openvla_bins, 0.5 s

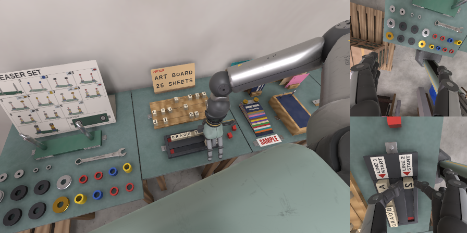R 146 109 709, 3 62 79, 25 76 -60, 17, tips 0 -19 145, 23 80 144, 0 16 146, -23 77 145. L -523 164 290, 0 56 83, 92 -32 22, 126, tips 0 76 145, 23 -74 147, 0 -74 147, -23 -74 147. Base. Head -23 56. Camera 1509, 0 -56 -83

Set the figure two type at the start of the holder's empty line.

129 128 129 128 128 128 7 128 121 130 128 128 128 128 139 132 128 128 128 128 128 128 128 128 128 255 128 128 128 128 128 128 128 128 128 128 128 128 128 128 128 128 128
